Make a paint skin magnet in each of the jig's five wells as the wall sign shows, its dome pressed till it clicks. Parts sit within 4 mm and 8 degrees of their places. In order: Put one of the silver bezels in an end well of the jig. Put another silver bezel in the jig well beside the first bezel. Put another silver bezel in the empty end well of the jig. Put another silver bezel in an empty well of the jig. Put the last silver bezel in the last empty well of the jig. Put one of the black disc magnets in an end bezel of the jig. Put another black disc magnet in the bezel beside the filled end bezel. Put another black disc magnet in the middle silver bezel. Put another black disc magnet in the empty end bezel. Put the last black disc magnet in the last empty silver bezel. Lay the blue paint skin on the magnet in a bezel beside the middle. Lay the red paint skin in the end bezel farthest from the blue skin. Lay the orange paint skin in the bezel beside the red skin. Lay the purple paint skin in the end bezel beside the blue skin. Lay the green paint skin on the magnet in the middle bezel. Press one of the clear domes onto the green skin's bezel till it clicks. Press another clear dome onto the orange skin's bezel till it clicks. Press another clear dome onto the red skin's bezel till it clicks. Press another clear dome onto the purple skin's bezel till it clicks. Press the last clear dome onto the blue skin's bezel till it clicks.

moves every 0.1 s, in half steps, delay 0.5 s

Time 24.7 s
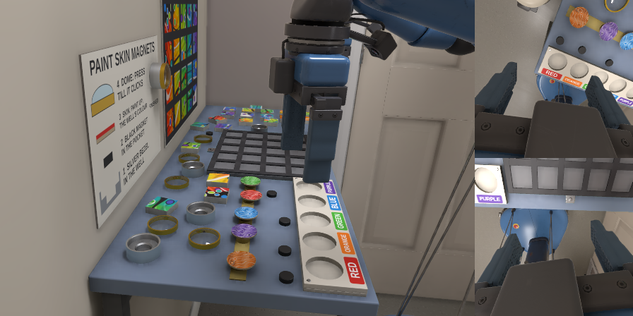C521 R555545479500600500486500599094e630510488 L523545363500600500487500599094e601496375

hold
B502500498
B508500493
B516500487
B523500482
B527500479
B529500478
B528500478
B525500480
B519500484
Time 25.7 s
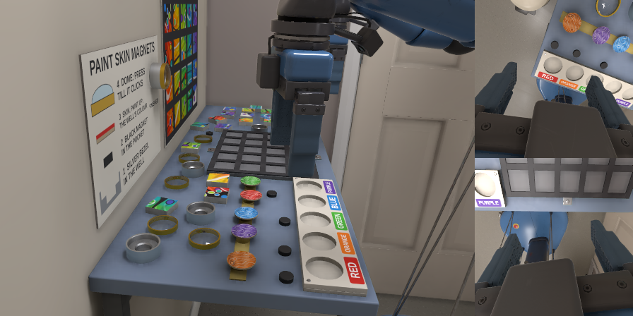C521 R551544482499600500490500599094e626510488 L515544367500600500490500600094e593496376

B512500489
L506496500
hold
hold
hold
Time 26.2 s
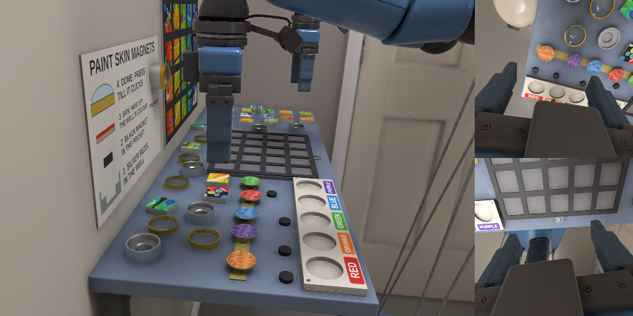C521 R539545489500600500498500600094e616510489 L494545378500600500498500600094e574496380

hold
hold
hold
R500508500e500508500 L500508500e500508500
R502522499e500524500 L502522499e500524500
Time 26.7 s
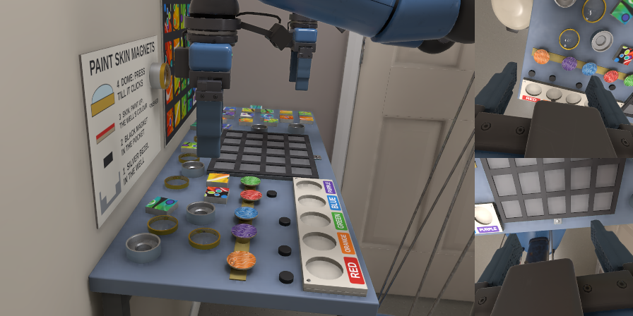C521 R539545490500600500499500600094e615510489 L494545379500600500499500600094e573496380

R502536499e500538500 L504536499e500538500
R502546499e502542499 L502546499e500542500
R500550500e502542499 L498550501e500542500
R498548501e502542499 L498546501e500542500
R500542500e500542500 L500542500e500542500
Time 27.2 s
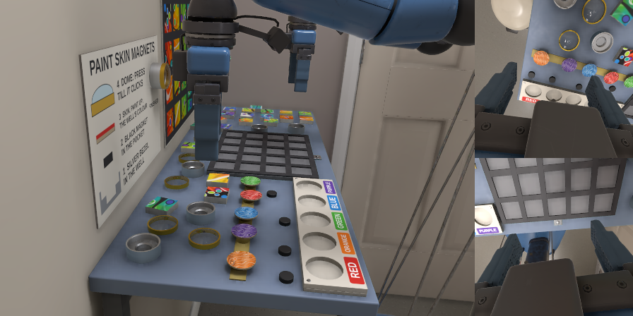C521 R539548490500600500499500600094e615513489 L493548379500600500499500600094e572499380

R502540499e500542500 L500540500e500542500
R502540499e500542500 L500540500e500542500
R500540500e500542500 L500540500e500542500
R500532500e498542501 L500532500e500542500
R500518500e496530499 L500518500e500530500
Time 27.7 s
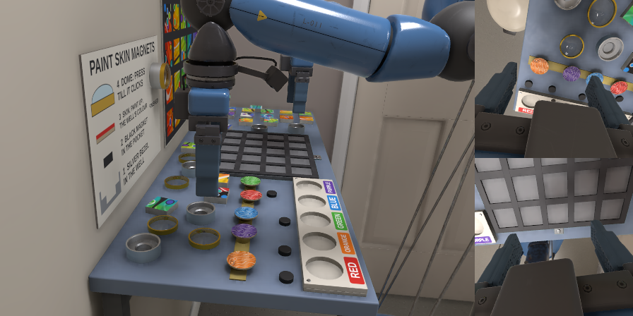C521 R539561490500600500499500600094e616524489 L493561379500600500499500600094e573511380

hold
hold
hold
L503500501
hold
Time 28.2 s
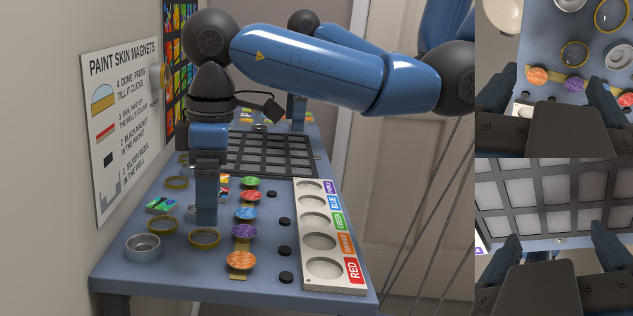C521 R539570490500600500499500600094e615535489 L493570379500600500499500600094e573521380

R501500508500500500469
R502498518501500502500
R506498538500502506500
R513498563501504508500
R517498581501504510500
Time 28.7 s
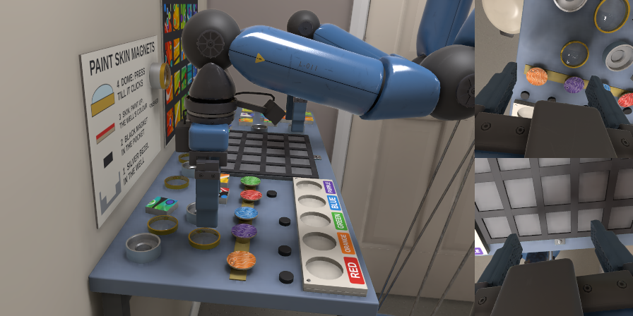C521 R539570490500600500499500600094e615535489 L493570379500600500499500600094e573521380

R516498592500506513500
R517500595500506513500
R518500597502506512500
R516502598502506512500
R516502598502504512500
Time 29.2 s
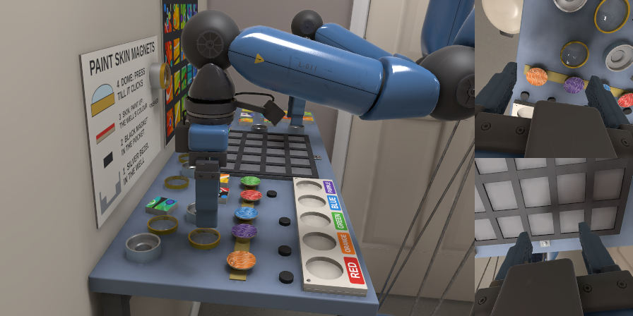C521 R541569503494600500501500600063e619535489 L493570379500600500499500600094e573521380

R517510594504504511500
R514526586503506509500
R512540568501504508500
R508550542500502506500
R503546520
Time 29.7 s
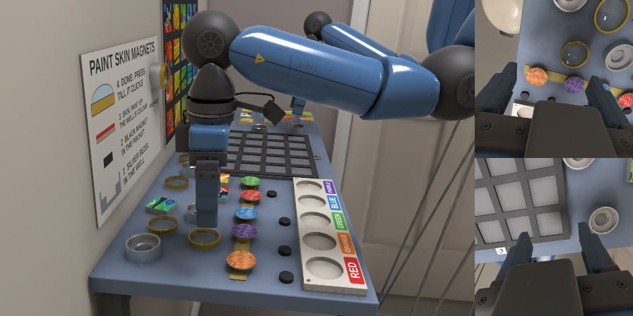C521 R546570530482598500506501600063e621535489 L493570379500600500499500600094e573521380

R502532506503502501500
R501518502
hold
hold
hold
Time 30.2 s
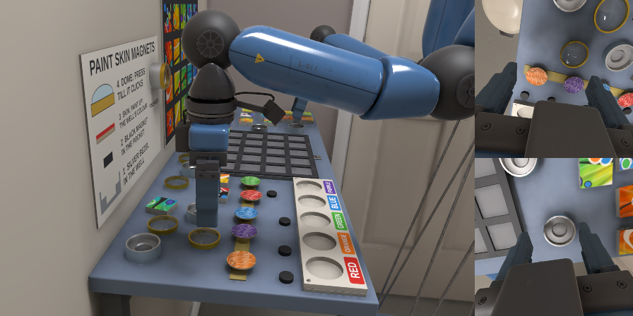C521 R548580545476597501509501600063e619535489 L493570379500600500499500600094e573521380

hold
R499506503
R499514504500498500500
R499522504
R500524500
R500520500
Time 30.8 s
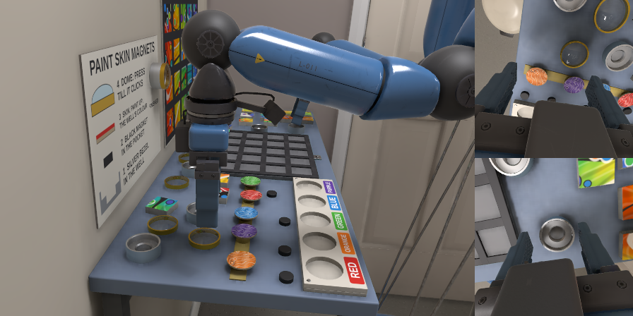C521 R548583545475597502510500600063e620535489 L493570379500600500499500600094e573521380

R500512500
hold
hold
R502500499500500500482
hold
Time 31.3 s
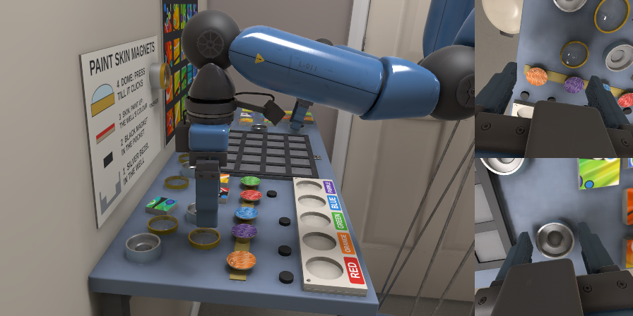C521 R548588546475597502509500600063e620535489 L493570379500600500499500600094e573521380

hold
hold
hold
hold
R500496500500500500492
R500486500
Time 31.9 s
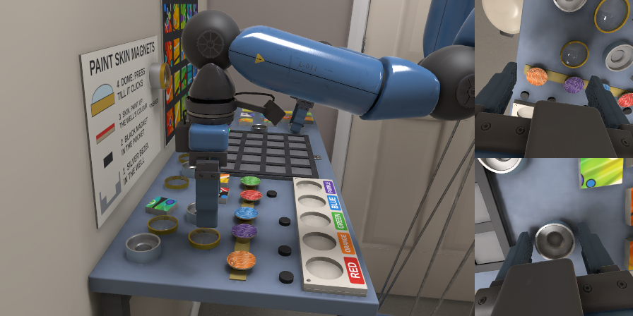C521 R548589546475597502509500600057e620535489 L493570379500600500499500600094e573521380

R498470494
R497454473
R497446448
R496460423
R494482405
R493494397
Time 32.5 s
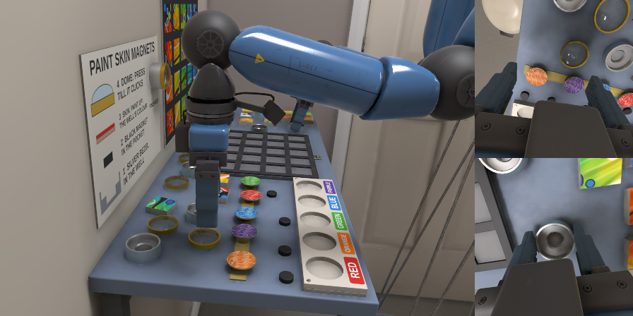C521 R548586546475597502509500600050e620535489 L493570379500600500499500600094e573521380

R492498395
R492500395
R491500398
R493500397
R492500395
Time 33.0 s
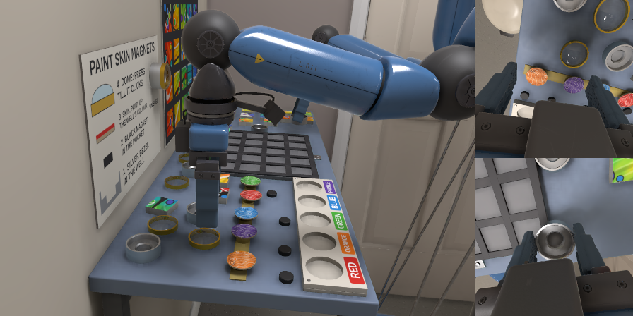C521 R547577527476597503509499600050e629535484 L493570379500600500499500600094e573521380

R492502395
R490502396498500501500
R490500396
R492500395
R492500395
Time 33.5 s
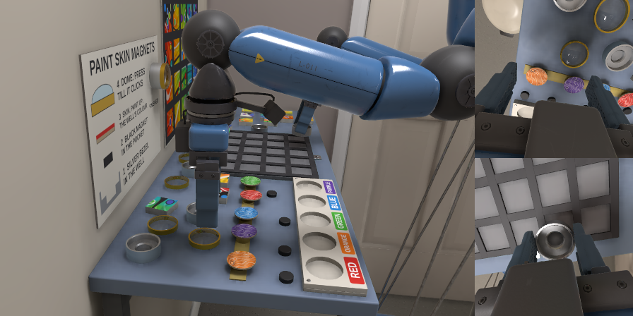C521 R545577498476597503509499600050e637534488 L493570379500600500499500600094e573521380

R492500393
R490500396
R492504399
R492512414
R492520433
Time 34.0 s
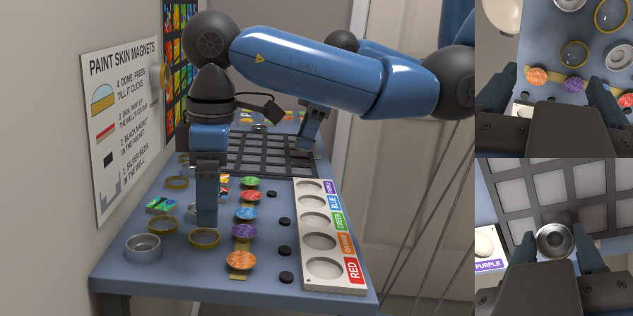C521 R543577469475597503509499600050e630535493 L493570379500600500499500600094e573521380

R496522461
R499518484
R501510496
hold
hold
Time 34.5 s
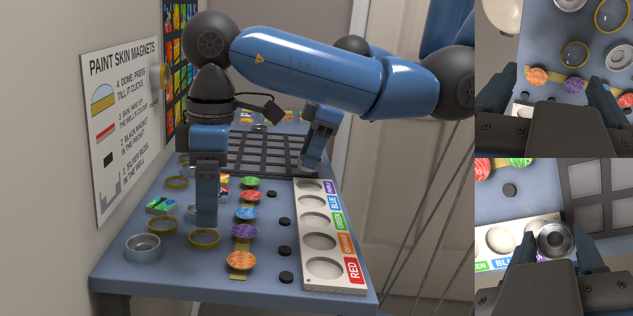C521 R541579443475597503509500600050e618535488 L493570379500600500499500600094e573521380

hold
R501508502
R503514503
R503518503
R501518502
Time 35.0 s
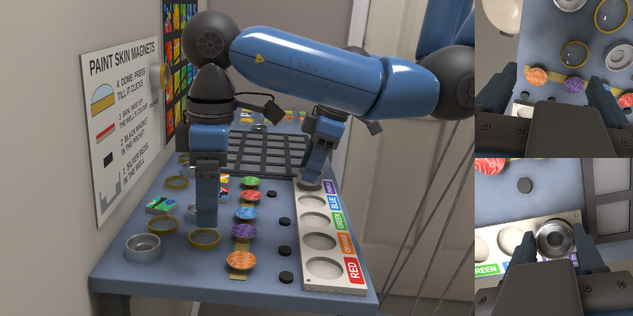C521 R540582440475597502509500600050e617535487 L493570379500600500499500600094e573521380

R500514500
R500508500
R500504500
hold
hold
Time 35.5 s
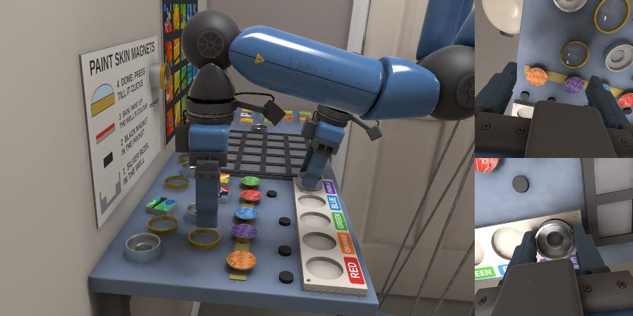C521 R541586440475597502509500600050e618535488 L493570379500600500499500600094e573521380

R500500500500500500510
R500500500500500500508
hold
hold
hold
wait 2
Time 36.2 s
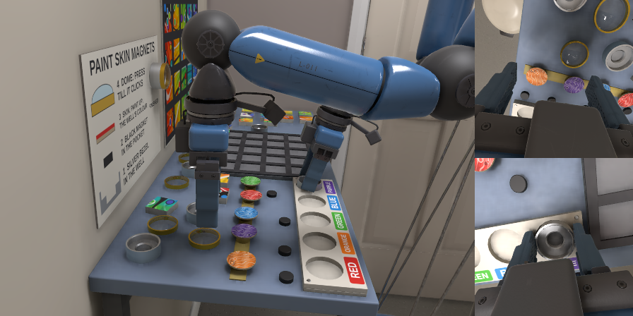C521 R541587440475597502509500600050e618535488 L493570379500600500499500600094e573521380

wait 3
R502498499
hold
R502500499
hold
hold
R500486500
R499468504
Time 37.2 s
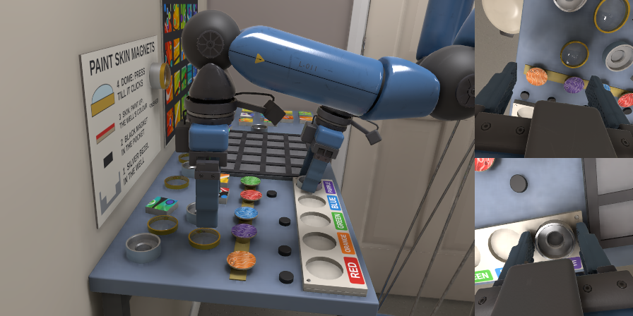C521 R541587440475597502509500600058e618535488 L493570379500600500499500600094e573521380

R497446518
R493434536500500500505
R486450564
R481474589
R480490599
R480498604
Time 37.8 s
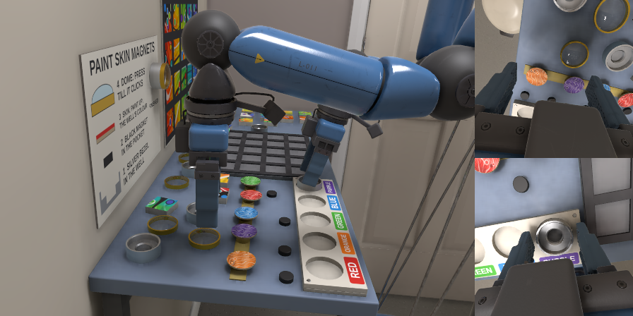C521 R541580442475597502509500600058e618535488 L493570379500600500499500600094e573521380

R478500604
R477500602
R477500602
R477500602
R477500602
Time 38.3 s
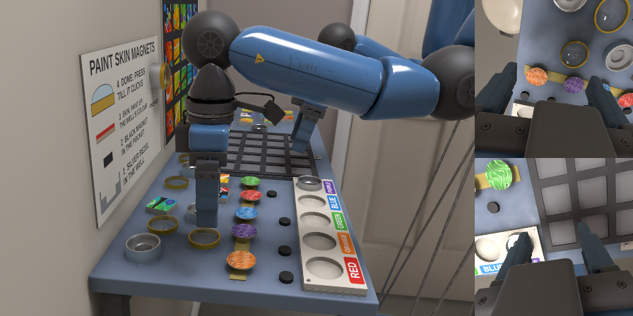C521 R536573465475597501509501600063e623535490 L493570379500600500499500600094e573521380

R477502602
R478502604
R478500604
R477500602
R477500602
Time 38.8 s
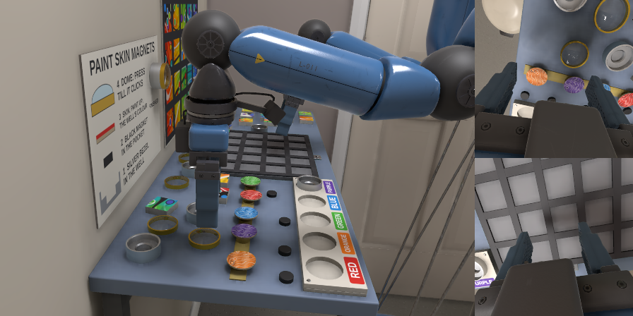C521 R530573493475597501509501600063e621535489 L493570379500600500499500600094e573521380

R477504602
R480512597
R485528575
R489540548
R495536523
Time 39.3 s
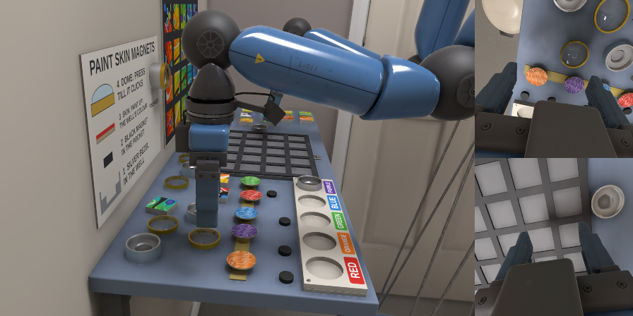C521 R523573522475597501509501600063e610535493 L493570379500600500499500600094e573521380

R500524506
R501512497
R499504498
hold
hold
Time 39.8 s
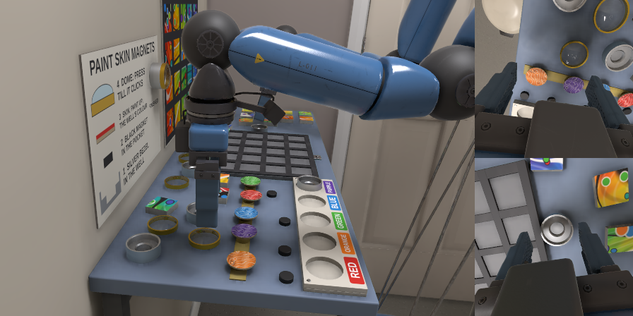C521 R520580539475597502509501600063e603533499 L493570379500600500499500600094e573521380

R498506501
R496512499
R496516499
R498516501
R500514500
R502508499
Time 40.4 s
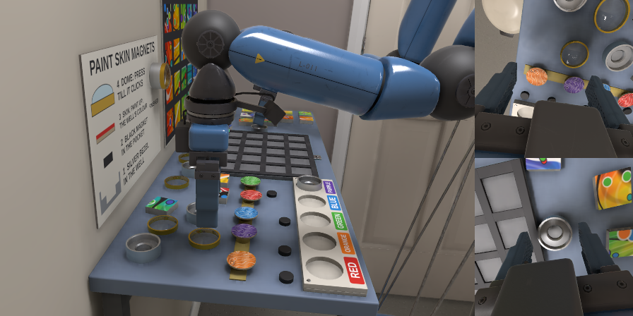C521 R520582539475597502509500600063e603533499 L493570379500600500499500600094e573521380

R502504499
hold
hold
R500498500500500500481
hold
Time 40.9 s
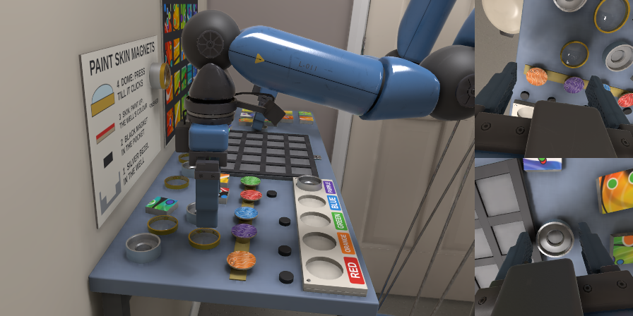C521 R519586539475597502509500600063e603533499 L493570379500600500499500600094e573521380

hold
R500500500
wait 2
R500498500
R500486500500500500492
R501468497
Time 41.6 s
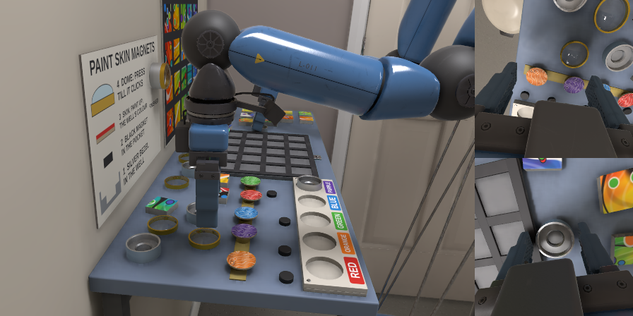C521 R519587539475597502509500600051e603533499 L493570379500600500499500600094e573521380

R504446480
R507434458
R513450430
R517474406
R520490394
R520498394
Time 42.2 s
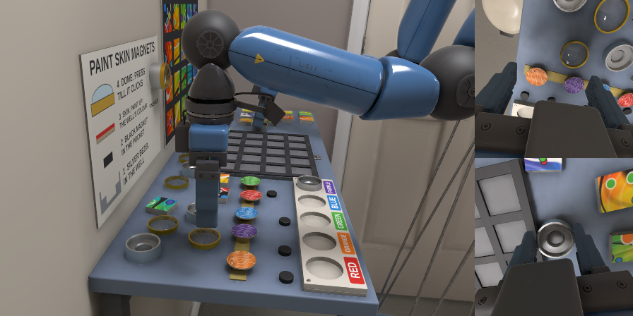C521 R519582539475597502509500600050e603534498 L493570379500600500499500600094e573521380

R518502395
R518502395
R520500394
R520500394
R518500395
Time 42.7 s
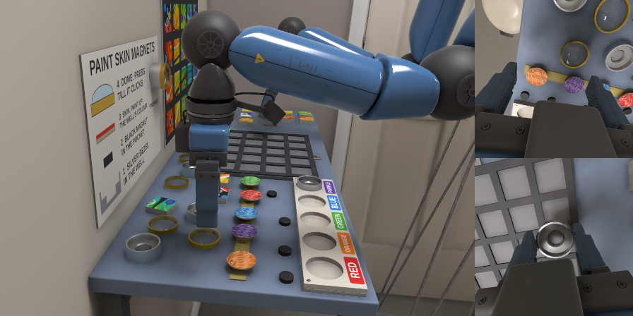C521 R523572516475597503509500600050e613535491 L493570379500600500499500600094e573521380

R520502394
R519502392
R517500393
R517500393
R517500393
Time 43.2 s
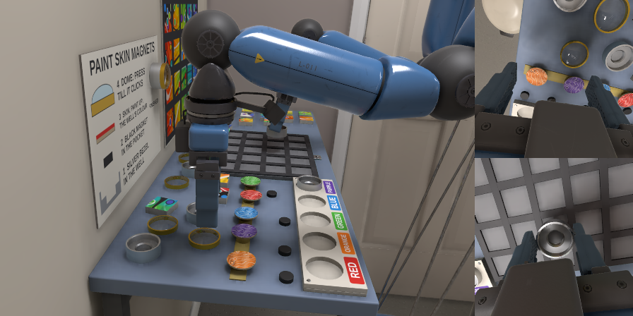C521 R528573487475597503509499600050e620535489 L493570379500600500499500600094e573521380

R518500395
R518500395
R517504393
R516508398
R514520417
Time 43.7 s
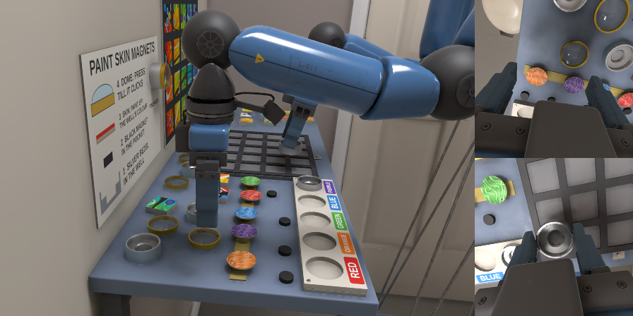C521 R533573460475597503509500600050e619535489 L493570379500600500499500600094e573521380

R509532440
R506532466
R502524487
R501514497
hold
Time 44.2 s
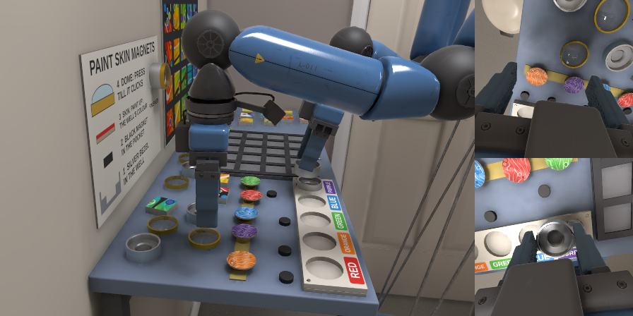C521 R538574429475597503509500600050e610534480 L493570379500600500499500600094e573521380

hold
hold
R500506500
R500514500
R500516500
